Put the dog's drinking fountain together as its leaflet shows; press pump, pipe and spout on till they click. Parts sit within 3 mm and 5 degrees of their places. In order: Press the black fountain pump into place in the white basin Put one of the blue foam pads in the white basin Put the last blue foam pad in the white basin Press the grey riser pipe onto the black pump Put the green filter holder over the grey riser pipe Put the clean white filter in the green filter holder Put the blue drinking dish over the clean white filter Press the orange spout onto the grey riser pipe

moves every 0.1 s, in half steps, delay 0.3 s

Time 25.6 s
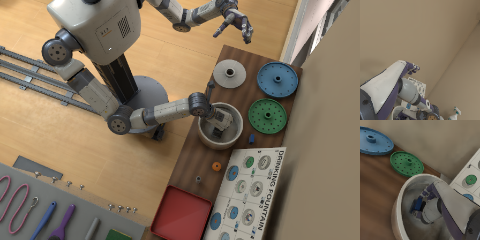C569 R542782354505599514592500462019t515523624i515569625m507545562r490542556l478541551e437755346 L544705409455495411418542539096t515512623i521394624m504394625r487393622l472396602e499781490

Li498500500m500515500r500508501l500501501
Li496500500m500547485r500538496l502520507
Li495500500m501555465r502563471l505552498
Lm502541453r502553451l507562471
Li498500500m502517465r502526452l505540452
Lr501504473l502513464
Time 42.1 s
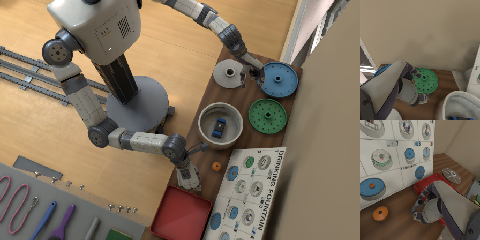C569 R514775289529596505516500401020t515522624i515571625m507544574r490540566l478539559e419755333 L570751381498574433400500503031t514486624i515421625m506457574r490460566l479461559e526762481

Rt501506498i501493497m500500498r500500498l501500499
Rt501513496i502487495m500500497r500500497l501500497
Rt502516495i503485495m500500497
Rt502516495m500500497r500500497l501500497
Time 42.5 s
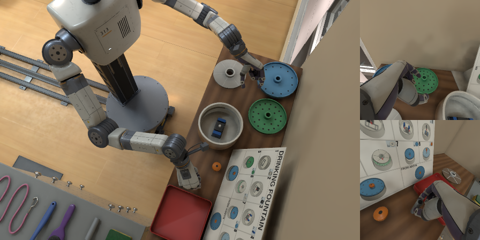C569 R514775289529596505516500401007t515531625i515561626m507544574r490540566l478539559e419755333 L570751381498574433400500503031t514486624i515421625m506457574r490460566l479461559e526762481

Rt502516495i502485495m500500497r500500497
Rm500500497l500500498
R500488500500496500500m500500497r500500497l500500498
R500468503500494500500e499484487
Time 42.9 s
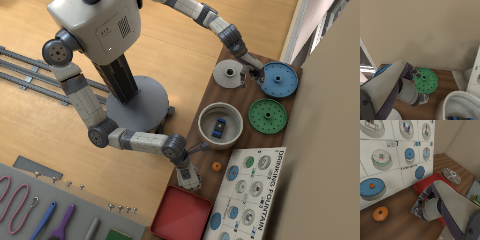C569 R514775288529596505516500401005t515532624i516560625m507544571r490540563l479539556e419755333 L570751381498574433400500503031t514486624i515421625m506457574r490460566l479461559e526762481

R505444513500490500500m500500497r500501497l500501498
R515426535500488500500
R517434539500488500500m500500497l500501498 L500500500
R511464523
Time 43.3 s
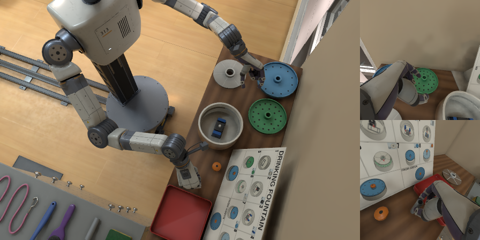C569 R514772289529596505518500402005t515532624i516560625m507544567r490540559l479539554e419754332 L570751381498574433400500503031t514486624i515421625m506457574r490460566l479461559e526762481

Rm500501498r499501499l500501499
R498502499
hold
R501498506500498500500r500502499
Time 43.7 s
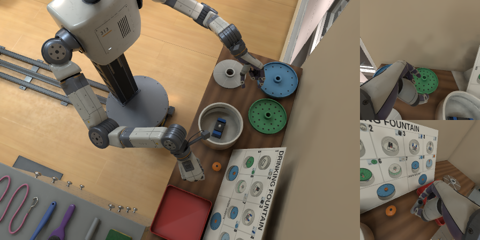C569 R516760295528596507525500403005t515532624i516560625m507544564r490541557l479541552e422750331 L570751381498574433400500503031t514486624i515421625m506457574r490460566l479461559e526762480

R515480535500492500500
R528464564500488500500
R536452584500484500500e533482509
R537450590499484502500e531468498
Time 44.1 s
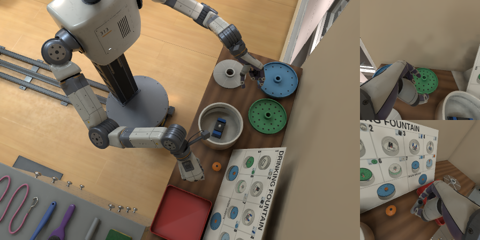C569 R517760296528596508526500403005t515532624i516560625m507545563r490542556l478542551e423750331 L570751381498574433400500503031t514486624i515421625m506457574r490460566l479461559e526762480

R537448590499482502500e529456491
R538448591500482500500e528444485
R538448591500482500500e533438489
R537452590500482500500e533438494
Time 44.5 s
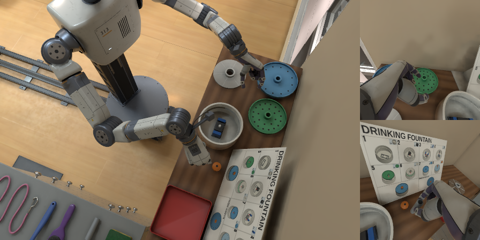C569 R524750313527596510536499407005t515532624i516560625m507545563r490543556l478542551e430744331 L570751381498574433400500503031t514486624i515421625m506457574r490460566l479461559e526762480

R539462594500482500500e539454511
R539478594500482500500e541476525
R532524579502482501500e526510529
R523564553500482500500e505534521
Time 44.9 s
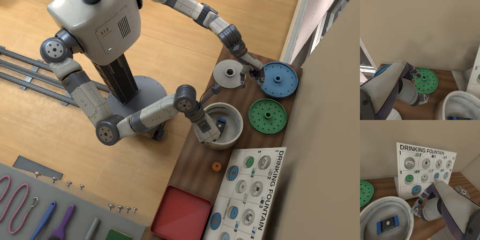C569 R531741329526596512547499411005t515532624i516560625m507545563r490543556l478542551e435735330 L570751381498574433400500503031t514486624i515421625m506457574r490460566l479461559e526762480

R511582525501486498500e486544510
R504576508501488498500
R500560500500490500500
R499548502500492500500
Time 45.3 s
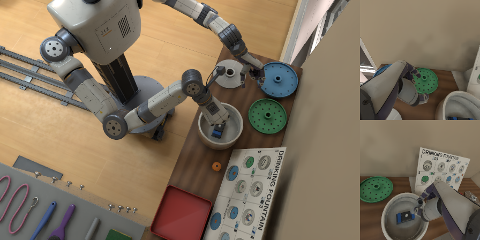C569 R538747346523596515559499419005t515532624i516560625m507545563r490543556l478542551e439737335 L570751381498574433400500503031t514486624i515421625m506457574r490460566l479461559e526762480

R500526500
hold
hold
hold
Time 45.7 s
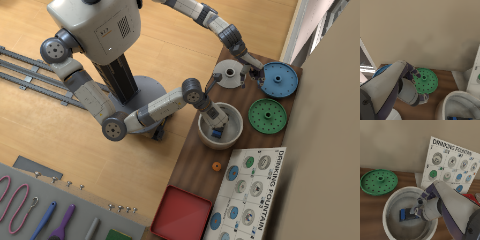C569 R538758347523596517563499423005t515532624i516560625m507545563r490543556l478542551e437742335 L570751381498574433400500503031t514486624i515421625m506457574r490460566l479461559e526762480

hold
R500502500
R501504498
R501508498
R500510500
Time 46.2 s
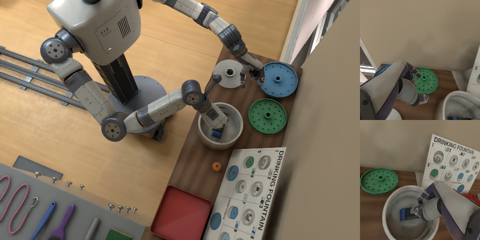C569 R538759347523596517564499423005t515532624i516560625m507545563r490543556l478542551e436742335 L570751381498574433400500503031t514486624i515421625m506457574r490460566l479461559e526762480

R500512500
R500512500
R500510500
hold
